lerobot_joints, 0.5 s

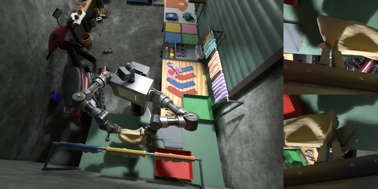R joints 114 3 -92 90 -66 30 -11, 463 86 1125, -12 35 -93, 30 -88 -37, 8. L joints 140 52 -116 133 -68 30 12, 398 279 1127, 6 -19 -98, 32 -93 20, 7. Torso joints 734. Base. Camera 635 336 2278, -45 -18 -88, -41 91 2
{"right_j1.pos": 114.1, "right_j2.pos": 2.7, "right_j3.pos": -91.7, "right_j4.pos": 90.2, "right_j5.pos": -65.8, "right_j6.pos": 30.2, "right_j7.pos": -10.5, "right_grip.pos": 7, "left_j1.pos": 140.2, "left_j2.pos": 52.1, "left_j3.pos": -115.5, "left_j4.pos": 132.9, "left_j5.pos": -68.0, "left_j6.pos": 30.4, "left_j7.pos": 12.4, "left_grip.pos": 6, "t1.pos": 734.3, "forward.pos": 0.0, "left.pos": 0.0, "turn_left.pos": 0.0}

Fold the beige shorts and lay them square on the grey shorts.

{"right_j1.pos": 114.1, "right_j2.pos": 2.8, "right_j3.pos": -91.6, "right_j4.pos": 90.4, "right_j5.pos": -65.9, "right_j6.pos": 30.3, "right_j7.pos": -10.4, "right_grip.pos": 4, "left_j1.pos": 140.3, "left_j2.pos": 52.1, "left_j3.pos": -115.5, "left_j4.pos": 133.0, "left_j5.pos": -68.0, "left_j6.pos": 30.4, "left_j7.pos": 12.6, "left_grip.pos": 7, "t1.pos": 734.4, "forward.pos": 0.0, "left.pos": 0.0, "turn_left.pos": 0.0}
